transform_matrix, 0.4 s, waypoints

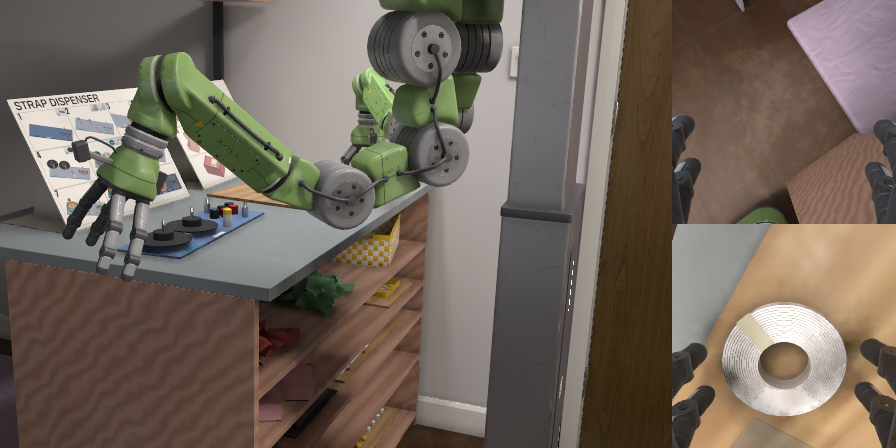R 422 -623 39, 0 0 -100, 87 49 0, 113, tips 18 -64 147, 18 64 147, -18 64 147, -18 -64 146. L 425 540 133, 30 30 -91, 82 -57 8, 126, tips 18 74 147, 18 -74 147, -18 -74 147, -18 74 147. Base. Camera -258 1430 449, 34 -91 -24, -93 -36 3
right matrix: -0.494 0.870 0.000 0.422 0.870 0.494 -0.003 -0.623 -0.002 -0.001 -1.000 0.039; gripper: 0.113; thumb: 0.018 -0.064 0.147; index: 0.018 0.064 0.147; middle: -0.018 0.064 0.147; ring: -0.018 -0.064 0.146
left matrix: 0.495 0.816 0.298 0.425 0.765 -0.572 0.296 0.540 0.413 0.081 -0.907 0.133; gripper: 0.126; thumb: 0.018 0.074 0.147; index: 0.018 -0.074 0.147; middle: -0.018 -0.074 0.147; ring: -0.018 0.074 0.147
base: 0.000 0.000 0.000

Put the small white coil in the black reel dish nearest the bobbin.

right matrix: -0.494 0.870 0.000 0.422 0.870 0.494 -0.004 -0.623 -0.003 -0.001 -1.000 0.023; gripper: 0.096; thumb: 0.018 -0.056 0.147; index: 0.018 0.054 0.148; middle: -0.018 0.054 0.148; ring: -0.018 -0.054 0.147
left matrix: 0.503 0.811 0.300 0.425 0.759 -0.580 0.296 0.540 0.414 0.079 -0.907 0.133
